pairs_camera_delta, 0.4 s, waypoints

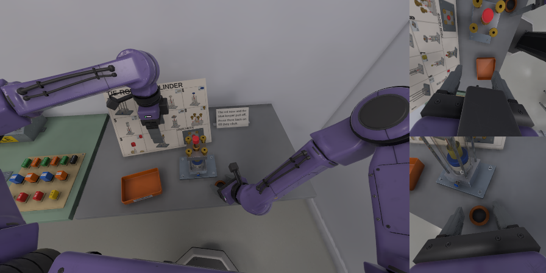R 64 184 680, -40 2 92, 81 -46 36, 65. L -147 -21 548, 1 62 79, 9 78 -62, 70. Base. Head 6 51. Camera 684, 0 -62 -78

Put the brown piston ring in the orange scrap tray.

R: position x=+0 y=+0 z=+0 rotation rx=+0.0 ry=+0.4 rz=+0.4 | L: position x=-4 y=+0 z=+0 rotation rx=-0.3 ry=-0.6 rz=+0.3 | base forward=+0 left=+0 turn_left=-0.1
